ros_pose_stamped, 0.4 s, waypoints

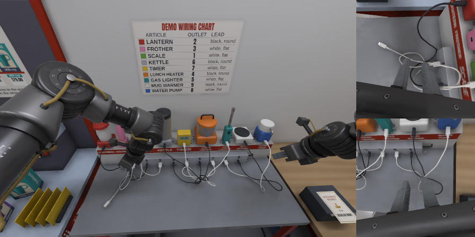R 498 -408 246, 50 12 -86, 24 -97 0, 23. L 553 200 156, 16 50 -85, 95 -31 0, 23. Base. Head -3 36. Camera 138 -5 695, 81 -4 -59, -5 -100 0
right_pose: {position: {x: 0.4979, y: -0.4080, z: 0.2465}, orientation: {x: -0.957, y: -0.116, z: -0.265, w: 0.032}}
right_gripper: {position: 0.0229}
left_pose: {position: {x: 0.5529, y: 0.2003, z: 0.1565}, orientation: {x: -0.777, y: -0.567, z: -0.222, w: 0.161}}
left_gripper: {position: 0.0226}
base: {forward: 0.0000, left: 0.0000, turn_left: 0.000}
head: {pan: -0.052, tilt: 0.628}

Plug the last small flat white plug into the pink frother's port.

right_pose: {position: {x: 0.4977, y: -0.4076, z: 0.2469}, orientation: {x: -0.957, y: -0.116, z: -0.265, w: 0.032}}
left_pose: {position: {x: 0.5338, y: 0.2242, z: 0.1475}, orientation: {x: -0.591, y: -0.761, z: -0.162, w: 0.213}}
